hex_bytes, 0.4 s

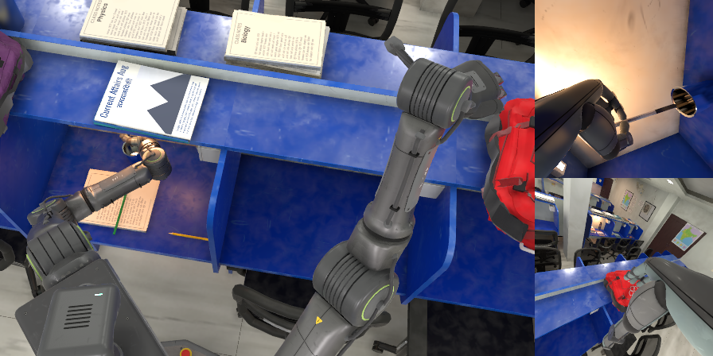R 334 800 527, 2 98 20, 87 -11 49, 114, tips 18 -13 147, 25 124 148, 5 125 149, -15 125 145, -33 123 122. L -392 1590 936, -84 39 37, -40 0 -92, 0, tips 21 -43 128, 23 -64 130, 8 -52 78, -12 -50 69, -26 -49 63. Camera 2563, 4 90 43, 100 -4 0

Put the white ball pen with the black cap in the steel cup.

80080080080080080000080080080080080080080080080080080080080080080087D80F86E7EA8776B6FFF800800800800800800800800800800800800800800800
